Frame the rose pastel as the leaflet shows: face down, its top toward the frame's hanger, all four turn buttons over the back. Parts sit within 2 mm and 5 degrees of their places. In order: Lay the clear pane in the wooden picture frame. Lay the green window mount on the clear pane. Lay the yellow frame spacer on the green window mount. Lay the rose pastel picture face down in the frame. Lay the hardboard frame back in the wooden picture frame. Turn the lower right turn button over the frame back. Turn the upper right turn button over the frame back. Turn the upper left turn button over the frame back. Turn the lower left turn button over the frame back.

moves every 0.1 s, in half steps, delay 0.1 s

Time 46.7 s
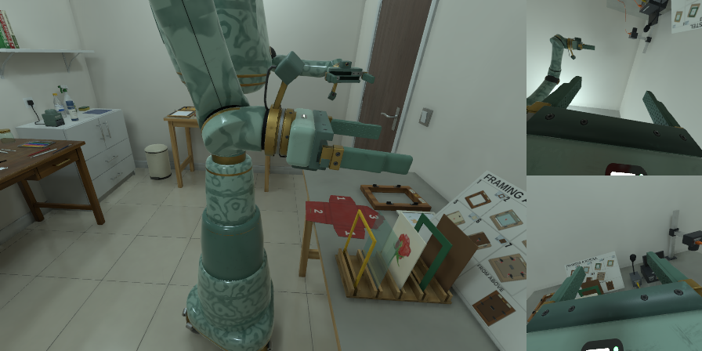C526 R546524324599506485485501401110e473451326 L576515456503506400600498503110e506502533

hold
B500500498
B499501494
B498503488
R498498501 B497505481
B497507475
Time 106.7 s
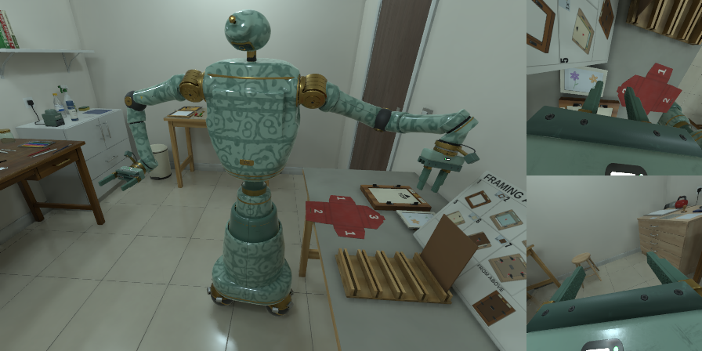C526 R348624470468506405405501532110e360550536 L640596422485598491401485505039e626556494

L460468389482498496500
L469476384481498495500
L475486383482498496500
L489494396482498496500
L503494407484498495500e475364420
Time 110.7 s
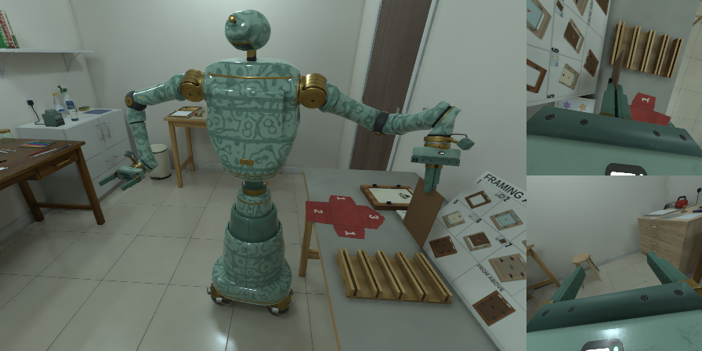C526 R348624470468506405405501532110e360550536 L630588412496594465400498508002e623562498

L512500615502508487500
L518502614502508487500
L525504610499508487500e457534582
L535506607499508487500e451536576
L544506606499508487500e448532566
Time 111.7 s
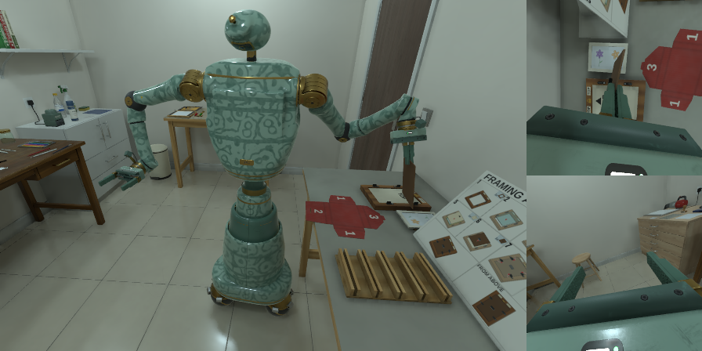C526 R348624470468506405405501532110e360550536 L648591469515591462405524520002e598581532

L546504589499506487500e468520509
L537504569499504489500e480514505
L527502547499502494500e489508501
L515500526
L505498509501500497500
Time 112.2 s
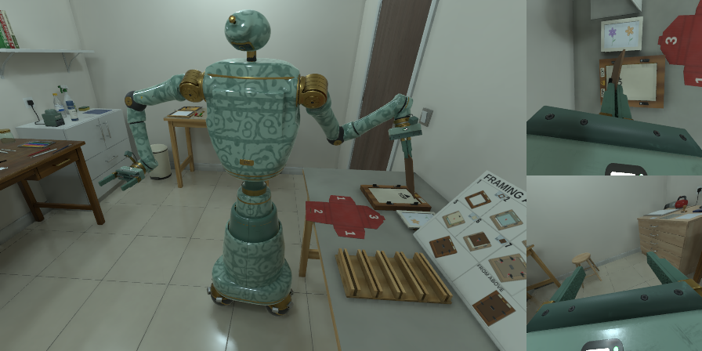C526 R348624470468506405405501532110e360550536 L656592485520590460408530523002e593585533

hold
hold
hold
L501506502500502500500
L501514502
L502522499
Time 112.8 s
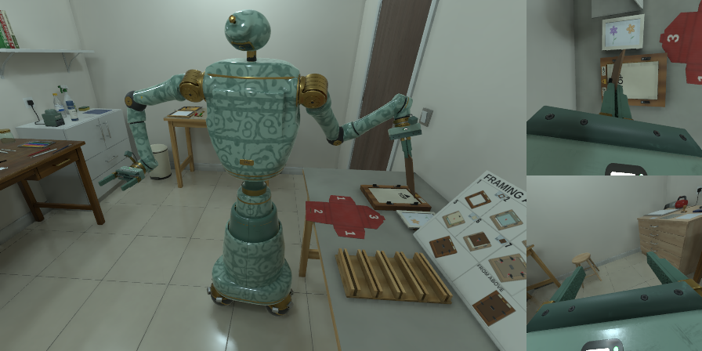C526 R348624470468506405405501532110e360550536 L656593485520590461408531523002e592585533

L502524499
L502520499500496500500
L505514497500492500500
L509506492500484500500
L513502490500478500500e504508482
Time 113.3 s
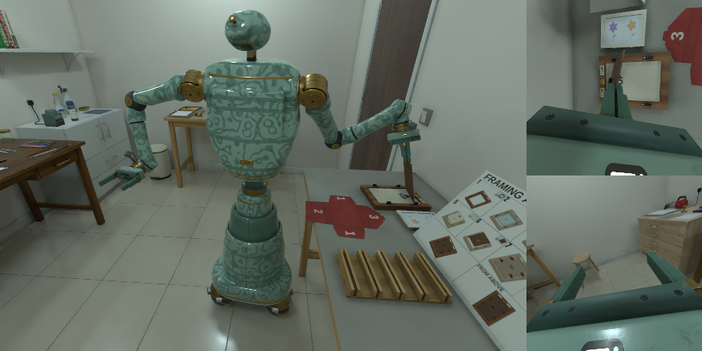C526 R348624470468506405405501532110e360550536 L657599485521590461407531520002e590589528

L515500489500476500500e505508481
L513498490500478500500e505504484
L512498493502484499500
L510500497500490500500
L506500499
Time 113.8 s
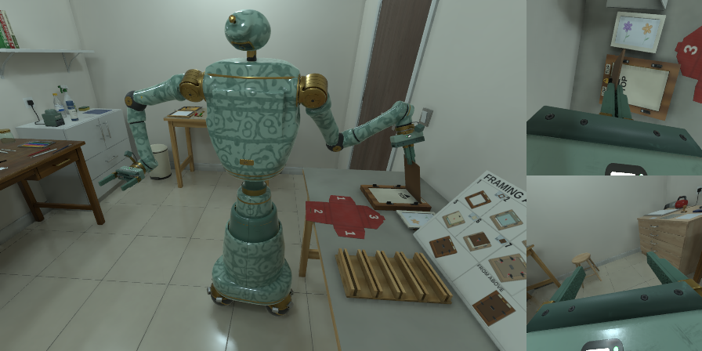C526 R348624470468506405405501532110e360550536 L661599483528590467405531502002e591590525

L502500499500498500538
hold
L500500500
hold
hold
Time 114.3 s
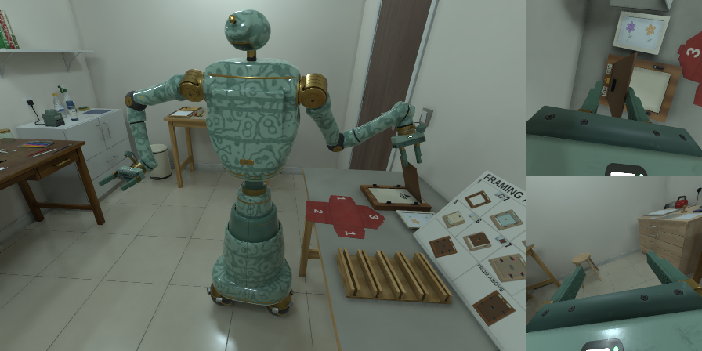C526 R348624470468506405405501532110e360550536 L661599482528590467405530501040e591590524

Le502484529
Le505466557
L499500503e505454566
Le506448563
L500500500e507444558
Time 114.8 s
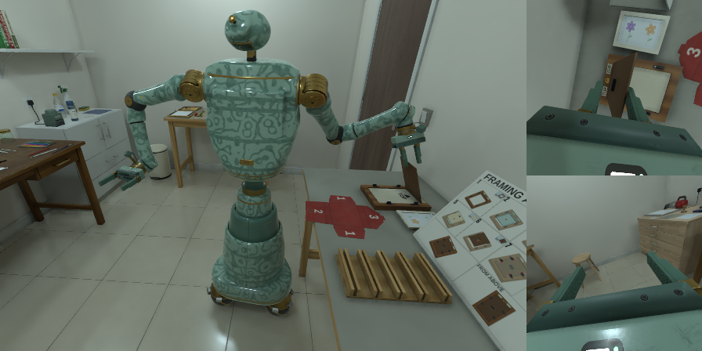C526 R348624470468506405405501532110e360550536 L661599482529590467405531501040e593581537

Le508440555
L494502501e503448546
L482510501e492474530
L466518501e475504516
L450530501e456526511
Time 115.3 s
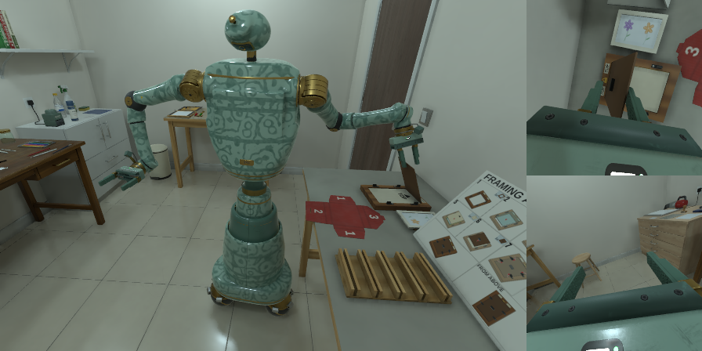C526 R348624470468506405405501532110e360550536 L658601482529590467405531501040e591572547

L439540502e445534508
L439548502
L443554500
L450560501
L454564500
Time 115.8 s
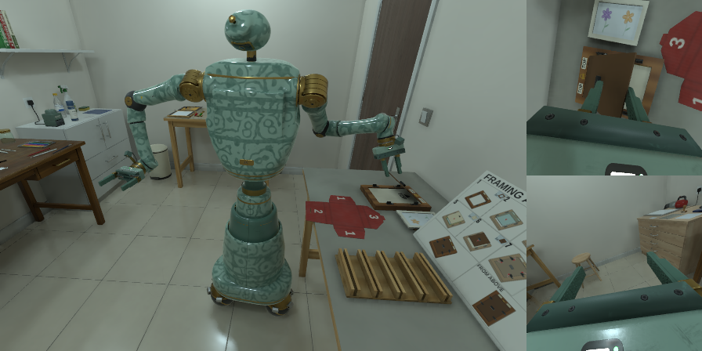C526 R348624470468506405405501532110e360550536 L642615483529590467405531501040e575582548

L463564500
L472560500
L480552502
L487540501
L491530500
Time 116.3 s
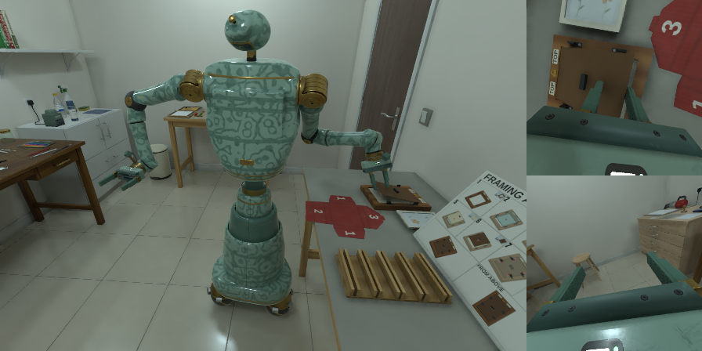C526 R348624470468506405405501532110e360550536 L635630482529590467405531501040e563588545

L491520500
L491508500
L491496500
L489480501
L491468500
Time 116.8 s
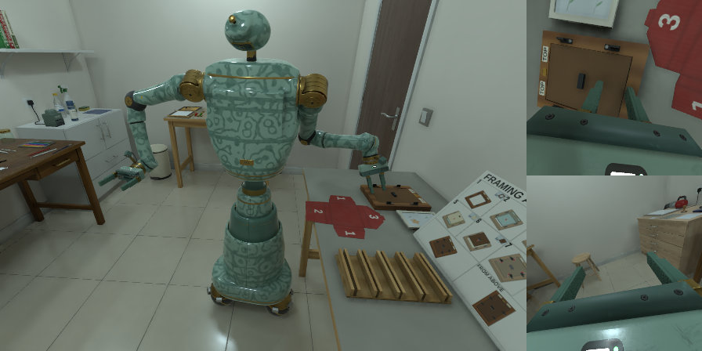C526 R348624470468506405405501532110e360550536 L632630482529590467405531501040e560589545

L493466499
L496474500
L498488501
L500496500
hold
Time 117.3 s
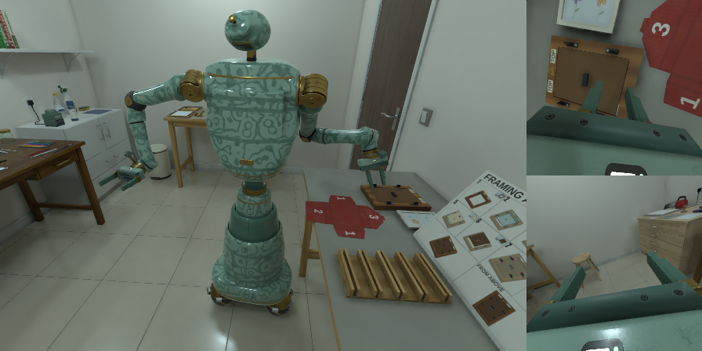C526 R348624470468506405405501532110e360550536 L631625483529590467405531501040e562586548

hold
L504500495502482503492
L509504488505462509481e523522471
L512506480511440515500e541532451
L513508474514422520500e558534435
L514508472510414522500e562532423
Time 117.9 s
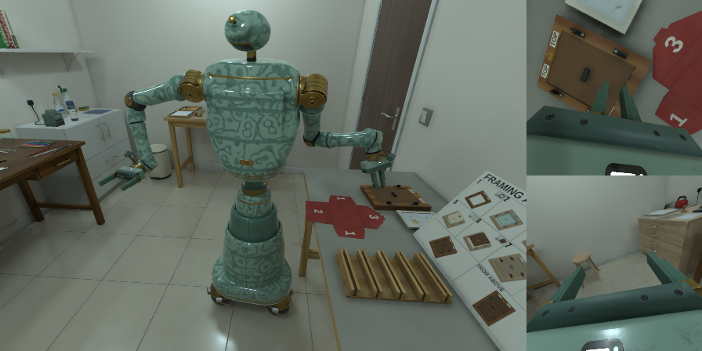C526 R348624470468506405405501532110e360550536 L633626479530594481407523470021e567590542

L513508470507412524500e559528418
L510506469502412524500e555522418
L509506467499414523500e562502442
L508508466495414524500e573476475
L508506466492416523500e571464492
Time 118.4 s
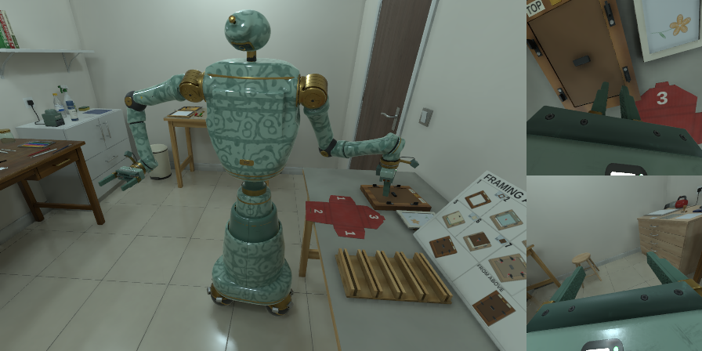C526 R348624470468506405405501532110e360550536 L636629470513599502454508411021e583596523

L508504473492430518500
L504502479493448513500
L500502488495474507500
L500500496497492502500
hold
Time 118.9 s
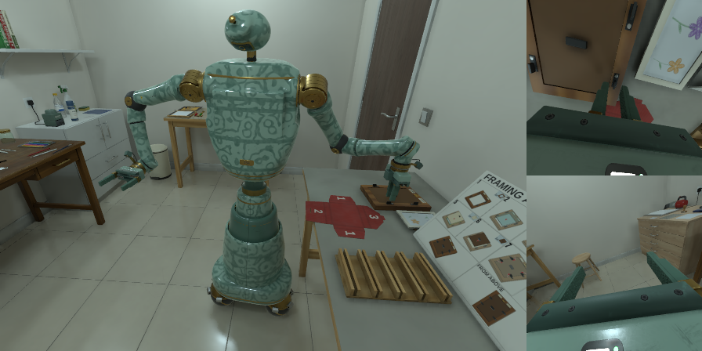C526 R348624470468506405405501532110e360550536 L637630465499600499499499400021e594591520

hold
L500504500500500500497
L500510500500500500496
L499518498
L499522498501500497500
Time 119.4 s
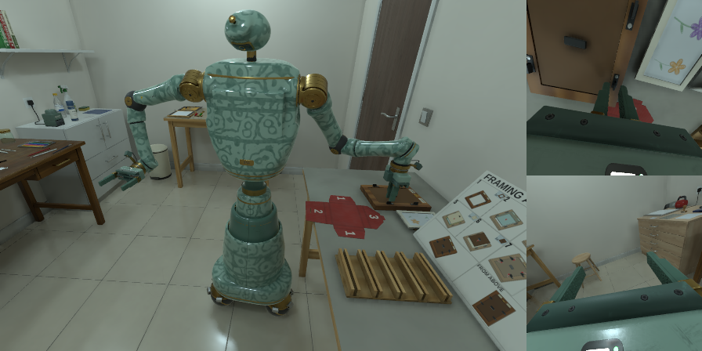C526 R348624470468506405405501532110e360550536 L637632465499600499499499400017e593592520

L500520500
L500514500500500500483
hold
hold
L500506500500504500500
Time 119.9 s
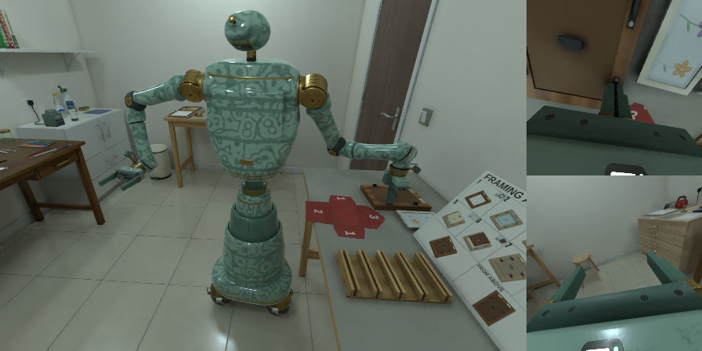C526 R348624470468506405405501532110e360550536 L637635464500600499499499400003e591593519

L501508502500512500500e493506495
L503508505500536500500e493504499
L502510508502558499500e497500506
L505510509502572499500e500496512
L506510510502578499500e501494511
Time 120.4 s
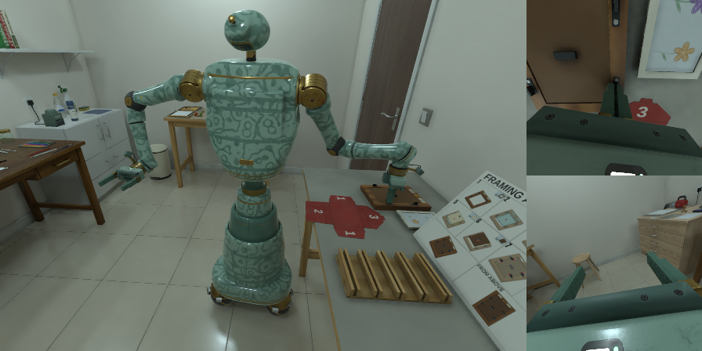C526 R347624470468506405405501532110e360550536 L637635466501600499469499405003e591593519

L508510509500582500500e501494511
L509510508500582500500e503494510
L511510508502582499500e504496507
L511510508502582499500e505496504
L512510505502582499500e506494503
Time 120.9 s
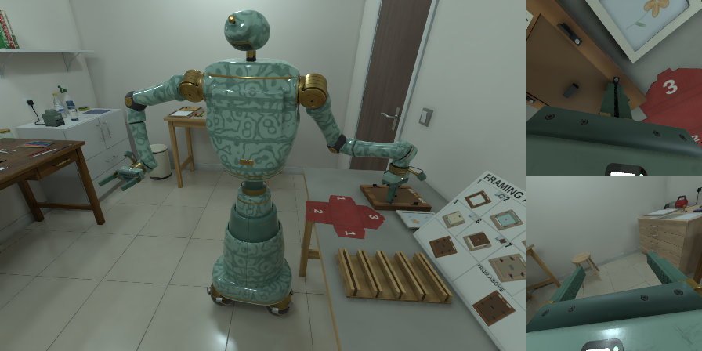C526 R347624470468506405405501532110e360550536 L639635468500600499409500458003e593591522

L512510505502578499500e505494502
L511510503502562499500e504498500
L508510502502546499515e502500499
L505510502502524499500
L503506501500508500500
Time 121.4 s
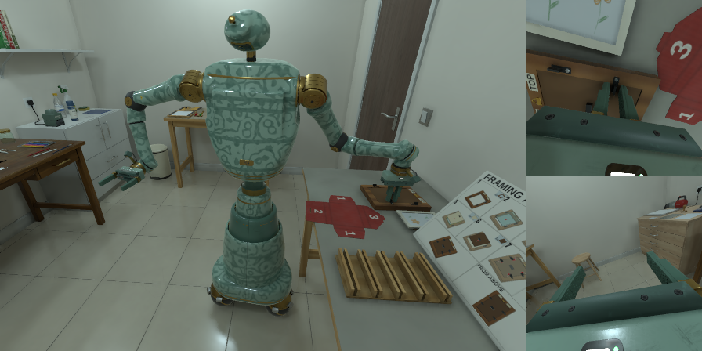C526 R348624470468506405405501532110e360550536 L641636468500600499400500507018e594590523

hold
L500496500
L502490499
L502484499500502500500
L507478501500514500500
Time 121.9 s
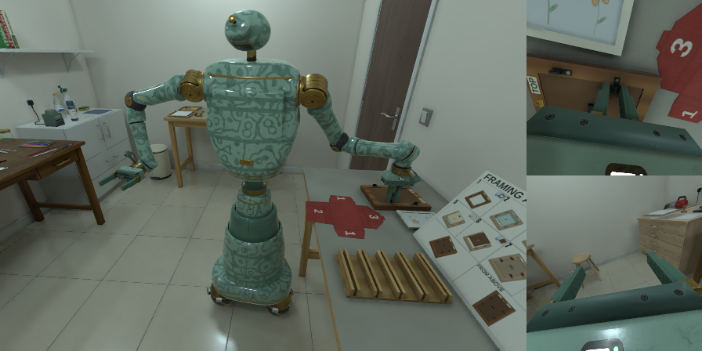C526 R348624470468506405405501532110e360550536 L642635468500600499400500507018e594589523

L517478497500530500500
L529484495502554499500e522488485
L540492494502572499500e523492476
L545496491500580500500e524492473
L545498491500582500500e525490475
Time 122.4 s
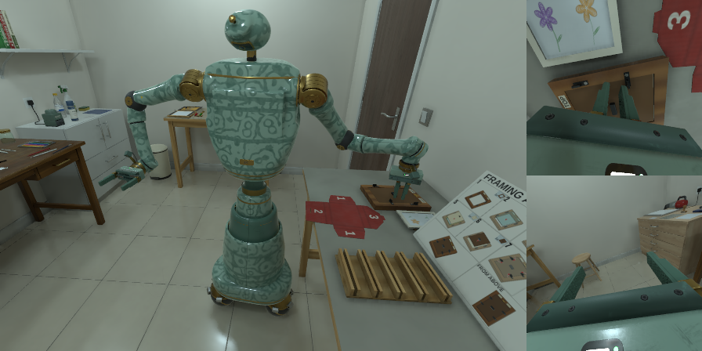C526 R348624470468506405405501532110e360550536 L649631467500600500414500550018e600586521

L544496493502582499500e525488475
L544496493502582499500e523488476
L545496491499582498500e523486476
L543498492499578498500e521486477
L534498495500564500500
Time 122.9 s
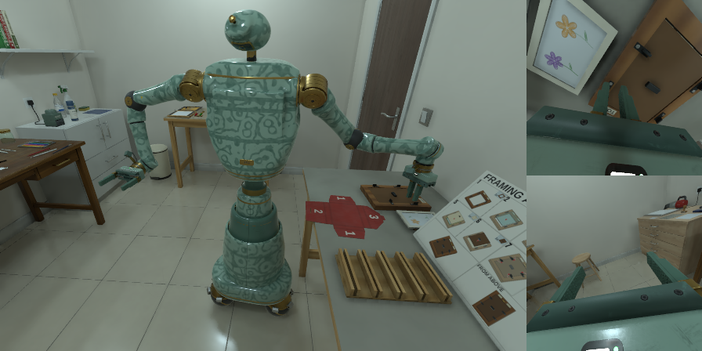C526 R348624470468506405405501532110e360550536 L661630465500600500472501596018e607583514

L523498496500544500500
L512498498499522498500
L504500500499508498500
hold
hold
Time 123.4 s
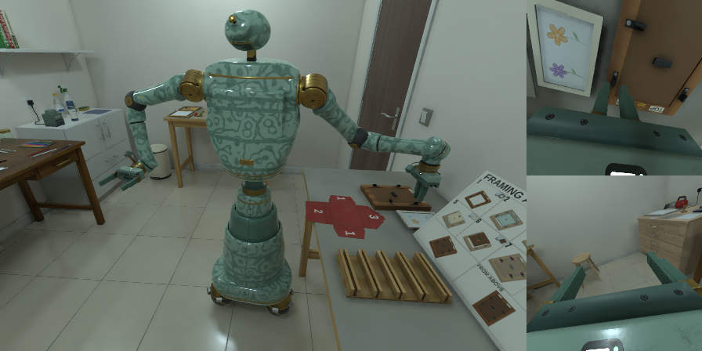C526 R348624470468506405405501532110e360550536 L665630464500600499501501600018e610580511

L497504499
L497510499
L497516499
L497520499501500502497
L497518499
L499512498500500500485
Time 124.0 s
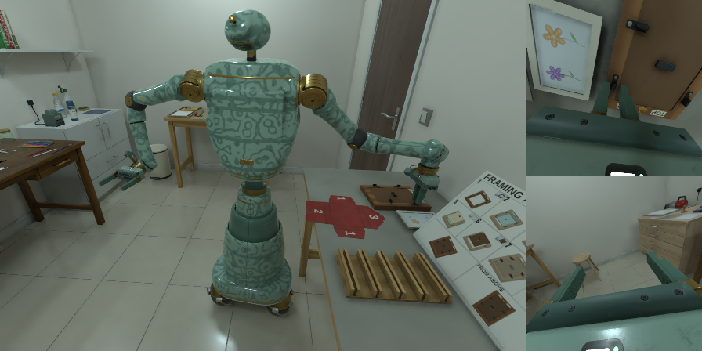C526 R348624470468506405405501532110e360550536 L665633464500600500500500600015e609581510

hold
L500504500
L498506501500496500500
L499508503500486500500
L498510505500464500500
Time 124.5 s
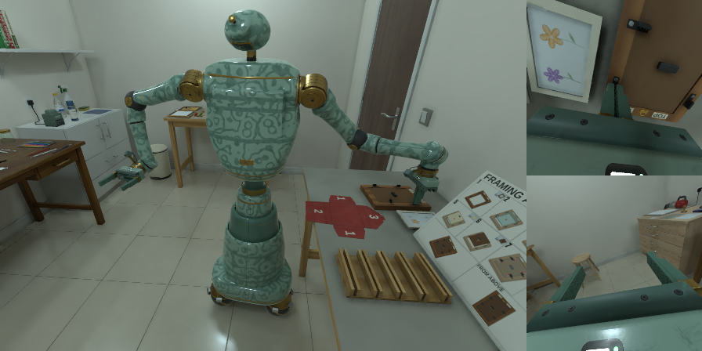C526 R348624470468506405405501532110e360550536 L665634464500600499498501600003e609582510

L498512508500442500500e489514497
L496512509500428500500e486516499
L494512510500420500500e486516499
L492512511501418502500
L492510509501418502500
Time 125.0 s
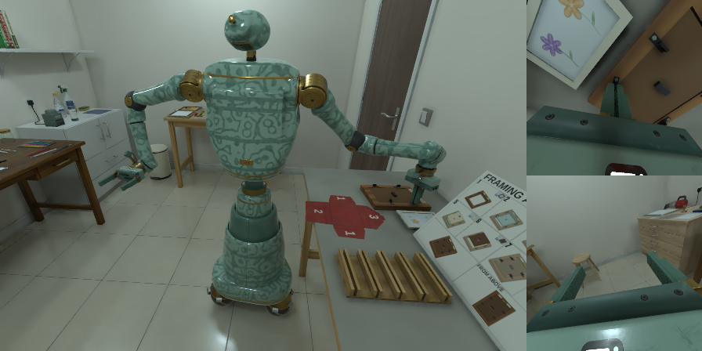C526 R347624470468506405405501532110e360550536 L664635466501600499444501583003e606584510

L491510508499418503500
L490510506499418503500e484518495
L489510504498418501500e482520492
L488510502500422500500
L489510501499436503500
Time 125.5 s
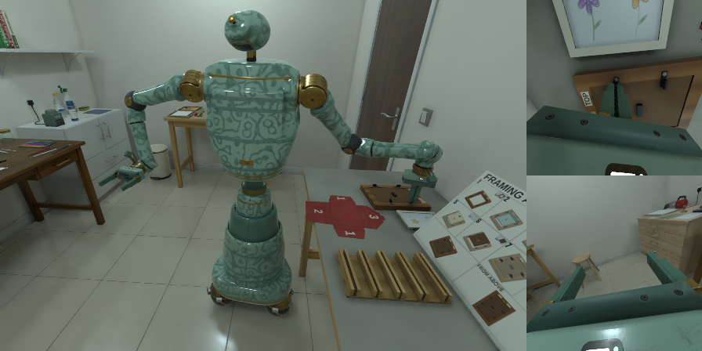C526 R347624470468506405405501532110e360550536 L662635468501600500404501529003e603587509

L492510502499454503515
L496510500499474503500
hold
hold
hold
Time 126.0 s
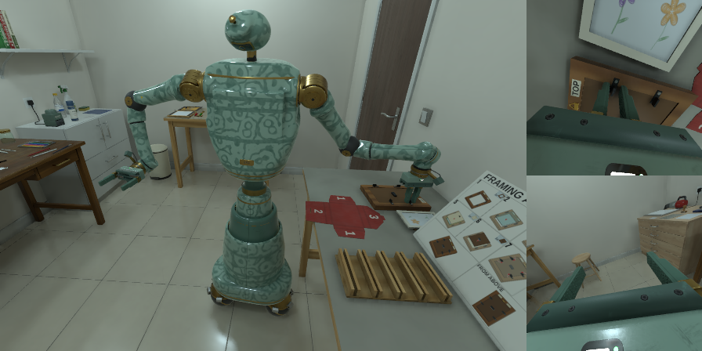C526 R348624470468506405405501532110e360550536 L660636468500600500400500494018e601589509

L500492500
L499484503500498500500
L502478512500486500500
L504476523500470500500
L506484540500446500500e491504512
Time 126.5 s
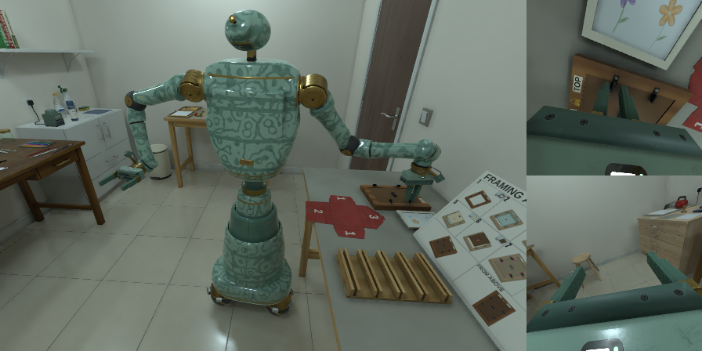C526 R348624470468506405405501532110e360550536 L660633469500600499401500490018e602588509

L508494555500428500500e484508516
L508498562500420500500e486506520
L509498564502420499500e487504519
L511498565502418499500e488504516
L510498563500418500500e490502515
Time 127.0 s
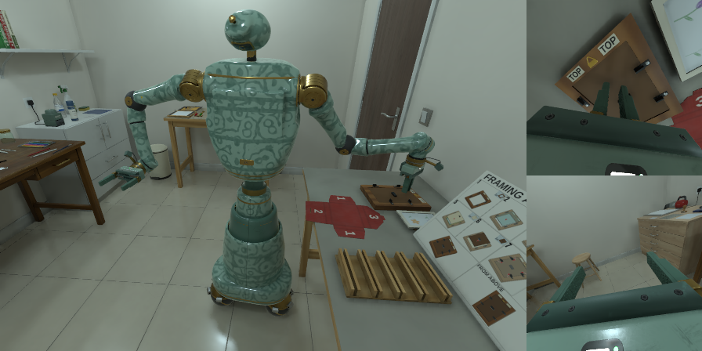C526 R348624470468506405405501532110e360550536 L662631485500600500432500427018e598590515

L510498563500418500500e492502514
L508498560500422500500e493502513
L507498549500436500500e496502509
L505498534500458500500
L503500517500478500500
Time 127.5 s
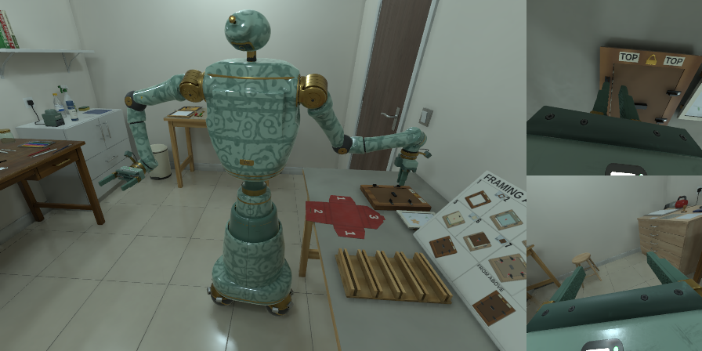C526 R348624470468506405405501532110e360550536 L665630500500600499493499400018e596590518

hold
hold
hold
hold
L502504499
L503508501
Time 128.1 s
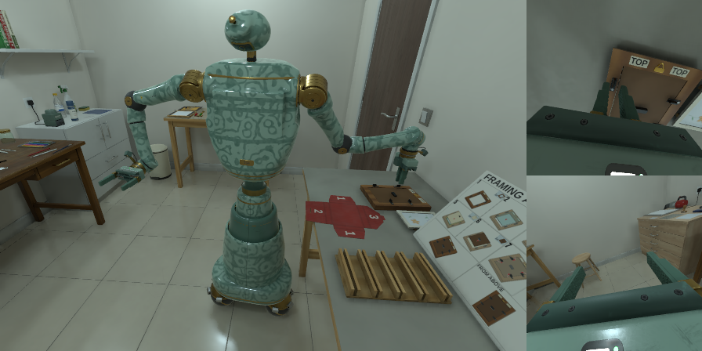C526 R348624470468506405405501532110e360550536 L665631501500600499499499400018e596590518

L503514501
L503520501502500499497
L503518501
L501512502500500500485
L500506500
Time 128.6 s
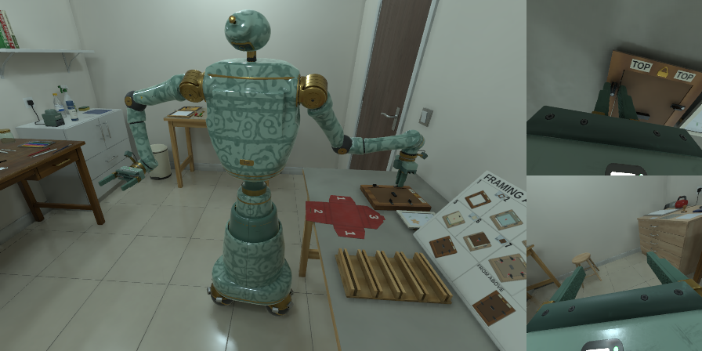C526 R348624470468506405405501532110e360550536 L665634502500600500499500400015e596590517

hold
L500506500500504500500
L499508498500514500500
L500510496500536500500
L498512492500558500500
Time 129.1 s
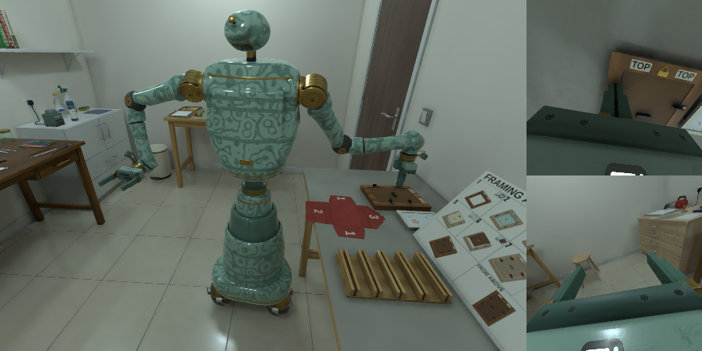C526 R347624470468506405405501532110e360550536 L665635501500600500491500400003e596590518

L495512491501572502500
L495512491501578502500
L493512492501580502500e496498509
L492512493501580502500
L490512494501582502500
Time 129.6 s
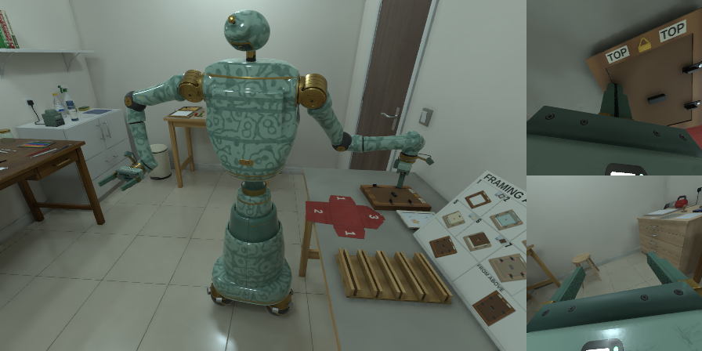C526 R347624470468506405405501532110e360550536 L664635499501600500430501428003e596588522

L489512497501582502500
L490512499501580502500
L488512500501578502500e494500510
L491512500501564502500e494502506
L494512501501546502515e496500505
